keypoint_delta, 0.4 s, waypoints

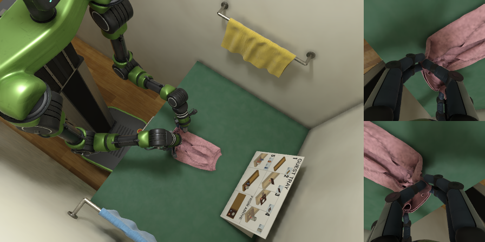R 56 1266 307, 0 100 0, -97 0 -26, 0, tips 0 -5 141, 12 7 144, -12 7 145. L 104 1262 417, -1 100 0, 48 0 -88, 0, tips 0 5 142, 12 -7 145, -12 -8 145. Base. Camera 2170, 8 94 33, 100 -9 0

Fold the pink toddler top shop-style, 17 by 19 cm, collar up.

R540469482499501501499501501t500515492i500486494m500485493 L539470482501500500501500500t500484491i500515493m500515493
